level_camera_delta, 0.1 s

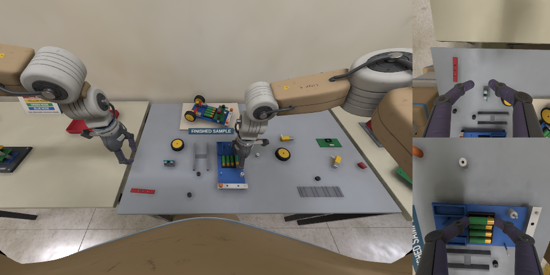R 130 532 268, 0 100 2, 0 2 -100, 43, tips 0 -29 146, 0 30 146. L -268 447 245, 0 100 1, -7 -1 100, 26, tips 0 22 146, 0 -21 147. Base. Head 0 54. Camera 1382, 0 81 58, 100 0 0

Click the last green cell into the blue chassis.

R500504500501500500485t500516495i500477493 L500500500500500500499t500500501i500500500 B500500500 E501500
